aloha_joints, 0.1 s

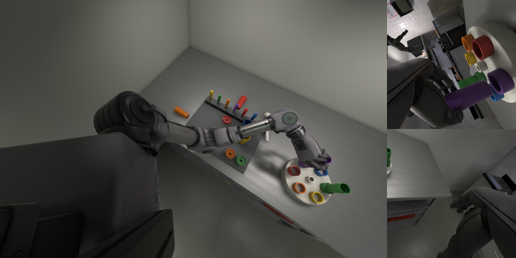R joints -9 120 130 72 -39 61, 486 -386 1139, 0 0 -100, 100 0 0, 96, tips 15 -12 123, 26 105 124, 5 106 125, -16 106 122, -40 102 103. L joints 32 2 87 67 -73 -135, 685 87 1001, 88 -41 -25, 42 91 -1, 30, tips 15 -23 124, 22 -68 125, 5 -69 125, -12 -42 56, -28 -40 51. Torso joints 680. Base. Head 81 66. Camera 169 59 1530, 6 40 -91, 99 -15 0
[0.565, 0.026, 1.523, 1.172, -1.274, -2.351, 0.32, 0.015, -0.023, 0.124, 0.022, -0.068, 0.125, 0.005, -0.069, 0.125, -0.012, -0.042, 0.056, -0.028, -0.040, 0.051, -0.158, 2.094, 2.261, 1.262, -0.682, 1.066, 1.00, 0.015, -0.012, 0.123, 0.026, 0.105, 0.124, 0.005, 0.106, 0.125, -0.016, 0.106, 0.122, -0.040, 0.102, 0.103, 0.680, 0.000, 0.000, 0.000, 1.422, 1.153]

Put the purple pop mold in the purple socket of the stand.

[0.564, 0.030, 1.516, 1.178, -1.272, -2.352, 0.16, 0.017, -0.042, 0.119, 0.021, -0.057, 0.123, 0.005, -0.061, 0.122, -0.011, -0.041, 0.057, -0.027, -0.039, 0.052, -0.158, 2.094, 2.261, 1.262, -0.682, 1.066, 1.00, 0.015, -0.012, 0.123, 0.026, 0.105, 0.124, 0.005, 0.106, 0.125, -0.016, 0.106, 0.122, -0.040, 0.102, 0.103, 0.680, 0.000, 0.000, 0.000, 1.422, 1.153]
